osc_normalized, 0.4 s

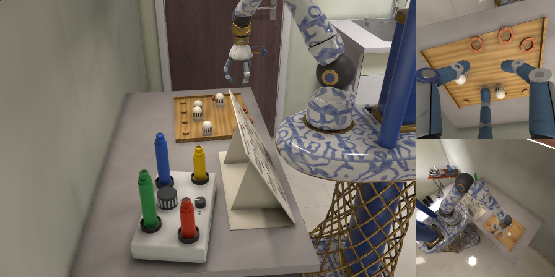R 291 -386 972, 1 0 -100, 67 74 1, 56, tips 0 -36 146, 31 18 146, -31 18 147. Base. Camera 494 1039 1552, -4 -86 -51, -100 6 -3

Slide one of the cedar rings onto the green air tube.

[-0.080, -0.127, -0.525, 0.013, 0.011, -0.010, 0.20, 0.000, 0.000, 0.000, 0.000, 0.000, 0.000, 0.000, 0.000, 0.000, 0.000, 0.000, 0.000]
